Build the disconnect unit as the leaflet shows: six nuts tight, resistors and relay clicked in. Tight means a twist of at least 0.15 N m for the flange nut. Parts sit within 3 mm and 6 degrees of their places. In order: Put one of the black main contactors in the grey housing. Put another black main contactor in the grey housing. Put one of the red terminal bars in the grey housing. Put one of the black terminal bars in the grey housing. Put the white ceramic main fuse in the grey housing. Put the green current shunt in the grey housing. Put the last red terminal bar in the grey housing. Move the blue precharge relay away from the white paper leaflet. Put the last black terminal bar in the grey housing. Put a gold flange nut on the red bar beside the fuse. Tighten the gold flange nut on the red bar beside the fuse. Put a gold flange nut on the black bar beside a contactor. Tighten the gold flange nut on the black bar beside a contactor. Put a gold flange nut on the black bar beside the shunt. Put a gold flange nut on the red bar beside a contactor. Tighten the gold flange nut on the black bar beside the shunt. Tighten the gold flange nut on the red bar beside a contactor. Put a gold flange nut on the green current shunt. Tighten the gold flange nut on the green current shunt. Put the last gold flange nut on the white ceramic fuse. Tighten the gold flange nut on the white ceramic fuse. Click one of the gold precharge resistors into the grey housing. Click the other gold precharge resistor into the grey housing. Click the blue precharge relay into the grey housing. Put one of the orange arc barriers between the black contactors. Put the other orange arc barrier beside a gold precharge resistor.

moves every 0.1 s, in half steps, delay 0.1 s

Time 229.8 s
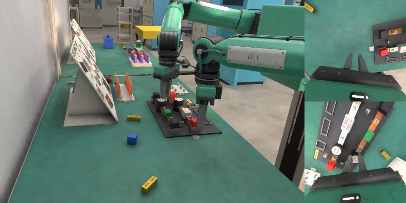C522 R517585484500600500444499417018e533504573 L539580417500600500514500599018e610518356

R511502603500402498500e519506595
R511502603500402500500e525506596
R512502606500402500500
R512502606500402498500
R512502606500402498500
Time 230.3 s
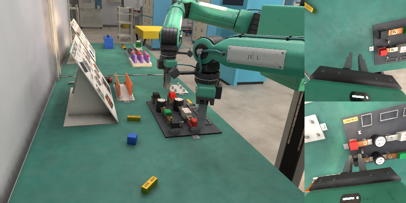C522 R519585512500600499531500405018e539505600 L539580417500600500514500599018e610519356

R510502605500402500500e545506587
R511502603500402500500
R513502604500400500500
R511502603500402500500
R511502603500402500500
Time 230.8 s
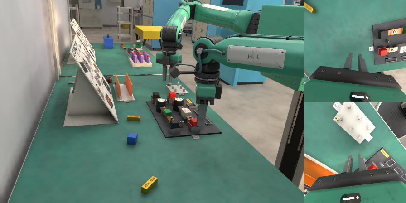C522 R522586540500600500594500467018e553508626 L539580417500600500514500599018e610519356

R511502603500402500500e569512572
R510510597500406500500e567514563
R510524589500416500500e560520551
R508532563500438500500
R505532532502468500500
